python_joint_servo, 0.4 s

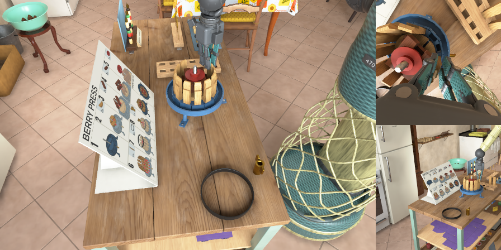R joints 150 28 10 124 -50 -39 109, 604 -285 169, 0 1 -100, -95 -30 -1, 15. Torso joints 646. Base. Camera 908 414 726, -19 -61 -77, -95 32 -1
arm.servo_j([2.623, 0.490, 0.170, 2.160, -0.871, -0.675, 1.911])
arm.gripper.move(0.015)
torso.move(0.646)
base.move(0.000, 0.000, 0.000)

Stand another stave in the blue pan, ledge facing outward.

arm.servo_j([2.654, 0.498, 0.171, 2.160, -0.858, -0.706, 1.885])
